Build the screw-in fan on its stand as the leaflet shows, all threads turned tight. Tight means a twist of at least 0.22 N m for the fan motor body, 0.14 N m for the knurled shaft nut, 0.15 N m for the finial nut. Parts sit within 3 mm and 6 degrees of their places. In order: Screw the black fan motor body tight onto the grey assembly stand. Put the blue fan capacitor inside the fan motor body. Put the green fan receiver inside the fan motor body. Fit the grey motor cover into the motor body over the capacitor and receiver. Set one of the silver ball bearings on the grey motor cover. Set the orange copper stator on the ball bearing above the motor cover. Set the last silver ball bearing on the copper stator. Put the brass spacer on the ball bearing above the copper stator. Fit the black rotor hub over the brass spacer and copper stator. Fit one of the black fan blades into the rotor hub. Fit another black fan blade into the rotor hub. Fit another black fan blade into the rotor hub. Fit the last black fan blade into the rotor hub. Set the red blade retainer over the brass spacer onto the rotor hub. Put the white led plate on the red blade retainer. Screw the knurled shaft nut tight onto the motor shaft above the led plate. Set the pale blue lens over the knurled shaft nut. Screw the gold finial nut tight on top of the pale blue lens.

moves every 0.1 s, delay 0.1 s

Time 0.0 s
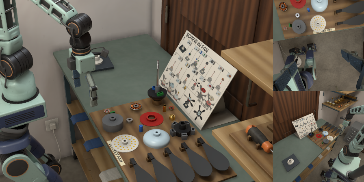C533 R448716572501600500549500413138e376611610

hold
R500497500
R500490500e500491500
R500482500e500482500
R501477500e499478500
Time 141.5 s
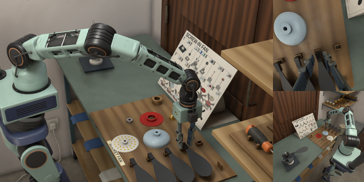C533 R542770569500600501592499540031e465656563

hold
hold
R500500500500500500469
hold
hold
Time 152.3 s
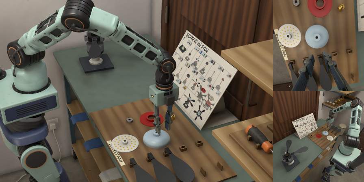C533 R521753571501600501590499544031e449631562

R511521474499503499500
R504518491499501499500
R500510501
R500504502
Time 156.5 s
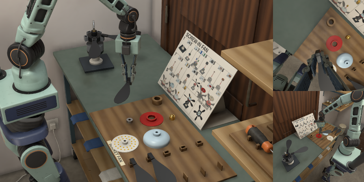C533 R485731636501600499597499477015e429604599

R471491555501514501500
R472491554501514500500
R471490554501514500500
R472491554501513500500
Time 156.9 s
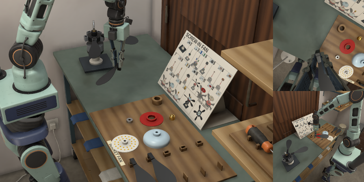C533 R473727660500600499591500457015e426603609

R472491554501513500500
R471491555500514500500e505506523
R471490556500514500500
R471491556501513500500
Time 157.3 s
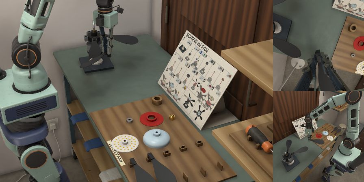C533 R460723684500600499580499440015e426604619

R471491555501513500500
R471490554501514500500
R471490555501514500500
R471491555502513500500
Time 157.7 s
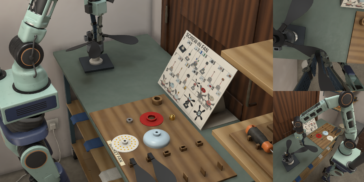C533 R447719709500600499566499425015e427609633

R470491556502514500500
R471492554501513500500
R473498550501512500500
R478507542501511500500e496523533
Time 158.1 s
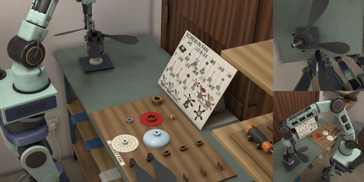C533 R434715733499600500549500413015e425616650

R486517526501507500500
R495524511
R499523503
R500518500501500500500
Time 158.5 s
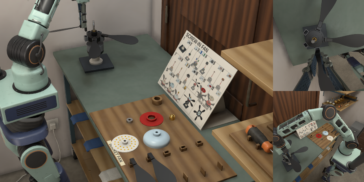C533 R427721746499600500539500408015e424625661

R500509500
R500503499
hold
hold
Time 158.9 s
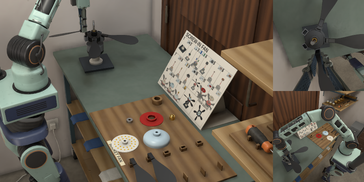C533 R427726746499600501539501408015e424626662

hold
R500502501500501500500
R500503501500503500500
R500505501
R499505501500501500500
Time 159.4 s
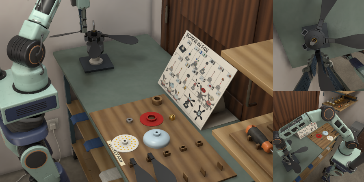C533 R427727746500600501537501407015e424626663

R499506500
R500506500
R501506500
R501506500500499500500
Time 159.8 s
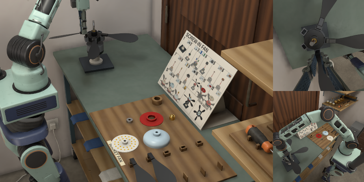C533 R427729746500600501536501407015e424627663

R501506499
R500506499500499500500
R500506499500498500500
R500500500499500500500
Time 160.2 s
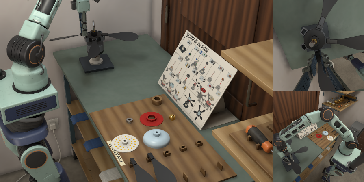C533 R427731746500600502538501407015e425627664

R501499500499500501500
hold
hold
hold
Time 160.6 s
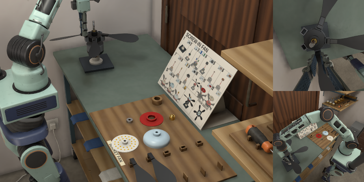C533 R427731746499600501539501408015e425628664

hold
R500500499
R500501499500499500500
R500503499
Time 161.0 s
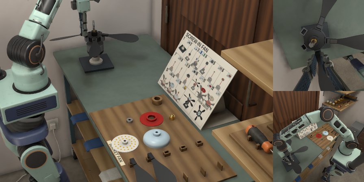C533 R427731746499600501539501408015e425627664

R500505500499499500500
R500506500
R500506499500499500500
R500500500
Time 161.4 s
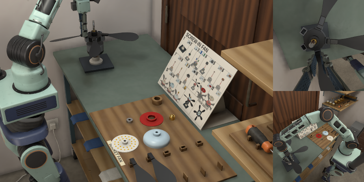C533 R427733746500600501540501408015e425628664

hold
hold
hold
hold
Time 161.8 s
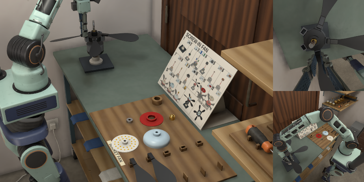C533 R427733746499600501541501409015e425628664

hold
hold
R500502499
R500504499
R500505500
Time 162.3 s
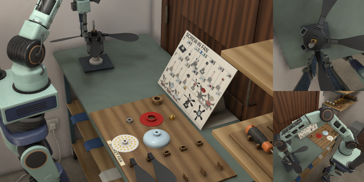C533 R427733745499600501541501409015e425628664

R500505500
R500505500
R500505500
R500500501
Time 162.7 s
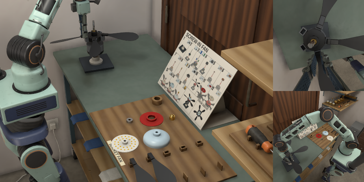C533 R427734745500600501541501409015e425628664

R500500500
hold
hold
hold
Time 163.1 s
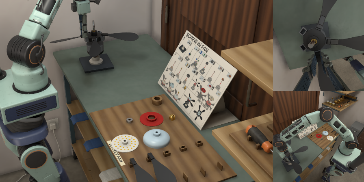C533 R427734746499600501541501409015e425628664

hold
R500501500500500500516
hold
hold
R500500500
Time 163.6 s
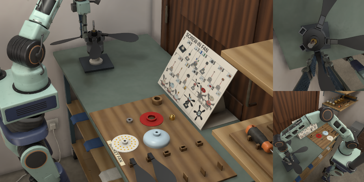C533 R427734745499600501541501409022e425628664

R500499500
R500492500
R500482499
R503470494500501500500
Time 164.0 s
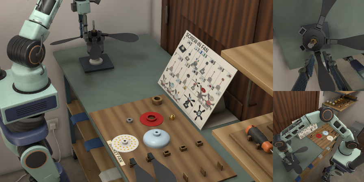C533 R427733745499600501541501409031e425628664

R506463486500503500500
R514473468500507500500
R522490452499511500500
R527502443499514500500
